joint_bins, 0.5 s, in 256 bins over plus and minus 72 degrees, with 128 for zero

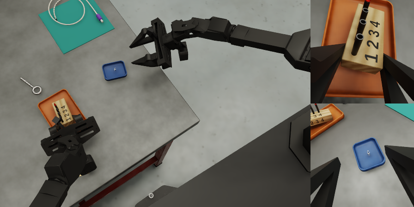R joints 27 36 79 66 35 94, 569 -88 105, 33 76 -56, 92 -39 0, 53. L joints 44 27 105 112 -29 98, 502 179 35, 70 -3 -71, -4 -100 1, 39. Camera 180 134 845, 28 -24 -93, -51 -86 7

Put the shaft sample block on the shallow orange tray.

128 128 128 128 128 128 206 128 132 129 117 129 141 113
